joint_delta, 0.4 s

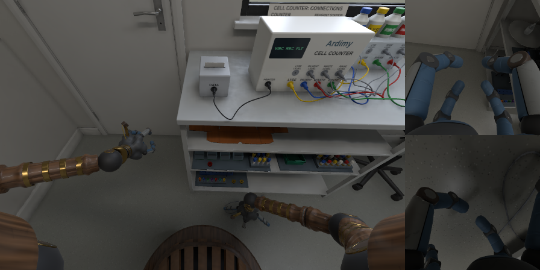R joints 68 42 -138 77 36 -55 75, 386 -290 61, -6 -8 -99, 93 -37 -3, 25, tips 0 -23 163, 143 0 160, 0 22 162, -142 0 161. L joints 77 81 -127 130 -4 -49 -124, 651 307 573, 82 -12 -56, 39 -61 69, 55, tips 0 37 179, 38 0 179, 0 -38 179, -38 0 179. Torso joints 14. Base. Head 0 50. Camera 111 1 1254, 64 0 -77, 0 -100 0

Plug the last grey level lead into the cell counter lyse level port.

R423494532495512532427501t500499500i503501498m500500500r496500496 L500499499500499500500499t500500500i500500500m500501500r500500500 B500500500
